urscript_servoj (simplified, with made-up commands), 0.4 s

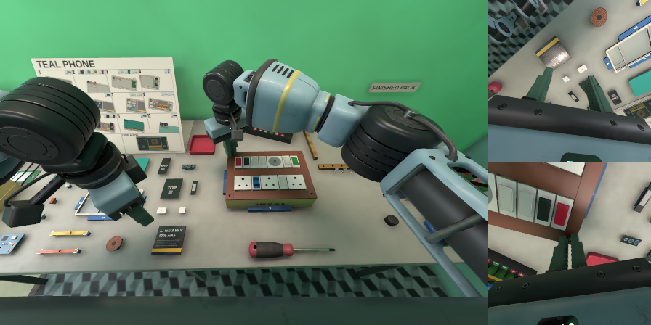R joints 115 0 -83 64 82 -94 -148, 567 41 67, 1 0 -100, -52 86 -1, 7. L joints 130 55 -90 137 100 -92 -145, 356 209 125, 0 1 -100, 73 68 0, 55. Torso joints 371. Base. Head 0 50. Camera 204 0 448, 64 0 -77, 0 -100 0
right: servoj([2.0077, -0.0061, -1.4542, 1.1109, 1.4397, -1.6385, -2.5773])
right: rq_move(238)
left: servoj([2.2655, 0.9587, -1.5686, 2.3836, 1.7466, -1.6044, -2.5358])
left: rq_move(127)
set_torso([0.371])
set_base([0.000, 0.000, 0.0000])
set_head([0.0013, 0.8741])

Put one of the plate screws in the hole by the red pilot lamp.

right: servoj([2.0060, -0.0061, -1.4547, 1.1104, 1.4384, -1.6371, -2.5774])
right: rq_move(210)
set_base([0.000, 0.000, -0.0001])
set_head([0.0026, 0.8732])
